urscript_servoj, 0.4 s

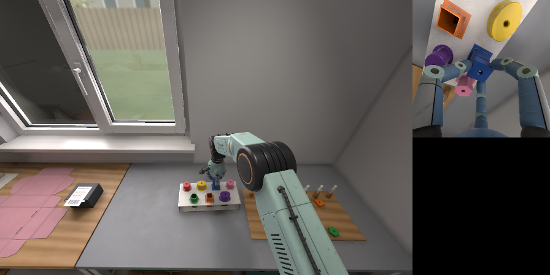R joints -16 54 66 -2 54 13, 614 181 121, 2 1 -100, 100 8 2, 37, tips 0 -26 146, 24 13 146, -23 13 147. Torso joints 310. Base. Camera 57 213 799, 81 3 -58, 4 -100 0
servoj([-0.2826, 0.9458, 1.1465, -0.0308, 0.9435, 0.2226])
rq_move(188)
set_thumb([0.000, -0.026, 0.146])
set_index([0.024, 0.013, 0.146])
set_middle([-0.023, 0.013, 0.147])
set_torso([0.310])
set_base([0.000, 0.000, 0.0000])

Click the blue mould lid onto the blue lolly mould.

servoj([-0.2882, 0.9584, 1.1464, -0.0522, 0.9354, 0.2407])
rq_move(215)
set_thumb([0.000, -0.020, 0.144])
set_index([0.013, 0.009, 0.142])
set_middle([-0.012, 0.009, 0.143])
set_base([0.000, 0.000, -0.0001])
